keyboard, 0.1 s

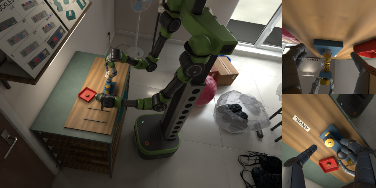R -132 1040 1072, 1 100 0, 69 0 -72, 61, tips 0 -40 145, 12 38 147, -12 39 147. L -153 1145 910, 10 69 72, -99 2 12, 118, tips 0 67 145, 12 -70 146, -12 -66 146. Base. Camera 2082, 9 76 64, 99 -11 0

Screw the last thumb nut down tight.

R> d1 r11 w8 q3 z10 L> a2 r12 s12 x1
